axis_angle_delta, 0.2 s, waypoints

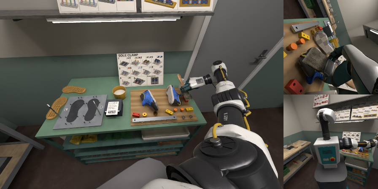R 394 -614 138, 50 14 -85, 19 94 26, 45, tips 15 16 124, 24 76 125, 7 76 126, -10 43 56, -22 41 51. Base. Head -30 45. Camera 63 -49 670, 61 -35 -71, -50 -87 0

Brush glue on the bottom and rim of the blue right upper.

position: 7.7 9.4 1.0; rotation: -0.25 0.70 0.67 16.8; gripper: 3.1; thumb: 0.2 3.1 -0.8; index: -0.2 -1.5 -0.3; middle: -0.1 -1.6 -0.5; ring: 0.0 0.0 0.0; little: 0.0 0.0 0.0
base: 0.0 0.0 0.0
head: 0.1 0.0
